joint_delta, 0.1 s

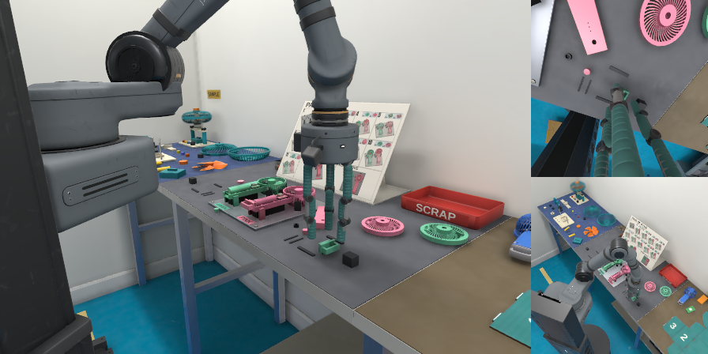R joints 7 61 38 124 -6 21 -112, 330 -307 47, 0 1 -100, 62 -78 -1, 46. Torso joints 772. Base. Camera -266 -448 319, 88 39 -26, 40 -92 -3

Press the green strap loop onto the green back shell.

R497502501502498495504500 B500500500
